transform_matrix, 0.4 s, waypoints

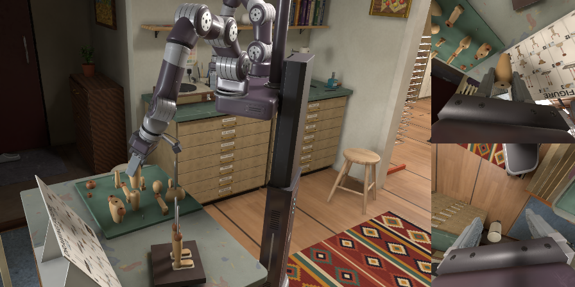R 306 -276 359, 0 0 -100, 0 100 0, 94. L 213 605 293, 42 6 -91, -13 99 0, 38. Base. Camera -376 1427 799, 34 -86 -39, -92 -38 4
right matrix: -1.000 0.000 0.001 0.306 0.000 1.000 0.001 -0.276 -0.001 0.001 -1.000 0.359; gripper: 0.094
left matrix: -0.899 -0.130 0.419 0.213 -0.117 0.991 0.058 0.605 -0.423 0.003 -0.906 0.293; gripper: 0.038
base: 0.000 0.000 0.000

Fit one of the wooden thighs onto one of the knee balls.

right matrix: -1.000 0.000 0.002 0.305 0.000 1.000 0.002 -0.276 -0.002 0.002 -1.000 0.359
left matrix: -0.890 -0.201 0.409 0.056 -0.182 0.980 0.086 0.654 -0.418 0.002 -0.909 0.329; gripper: 0.033
